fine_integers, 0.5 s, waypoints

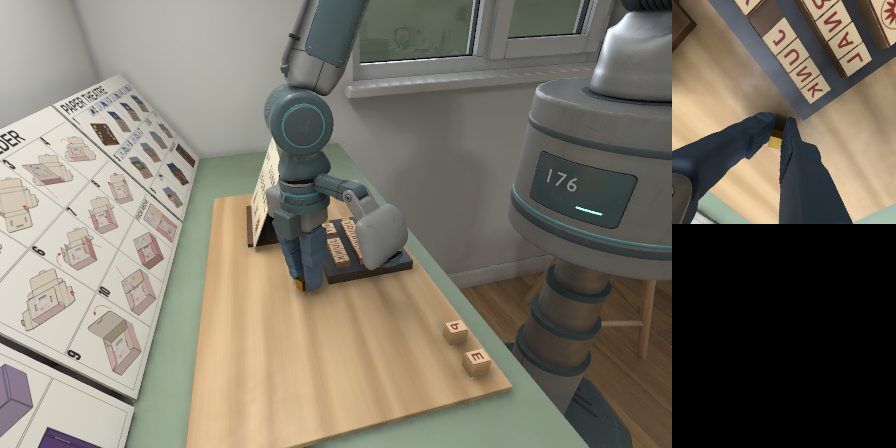R 579 -154 26, 0 0 -100, -29 96 0, 13. Base. Camera 768 242 381, -44 -74 -51, -84 53 -4
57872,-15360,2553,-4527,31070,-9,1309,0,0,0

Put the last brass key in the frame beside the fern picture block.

50910,-19477,7004,-10177,29896,966,720,-20,54,-1
